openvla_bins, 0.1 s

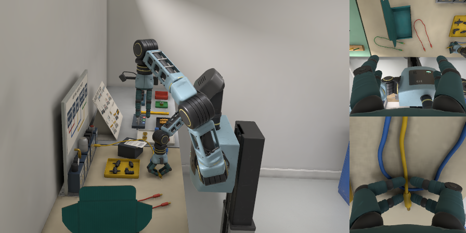R -86 315 2098, -6 93 35, 96 -4 28, 7, tips 19 -11 109, 19 11 109, -19 12 109, -19 -15 109. L -115 -32 1448, -6 93 35, -4 -36 93, 112, tips 19 66 131, 19 -66 131, -19 -66 131, -19 66 131. Base. Camera 1032, 6 -93 -35

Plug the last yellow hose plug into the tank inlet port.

128 128 128 128 128 128 1 128 129 128 128 127 128 128 128 128 128 128 128 128 128 128 128 128 128 255 128 128 128 128 128 128 128 128 128 128 128 128 128 128 128
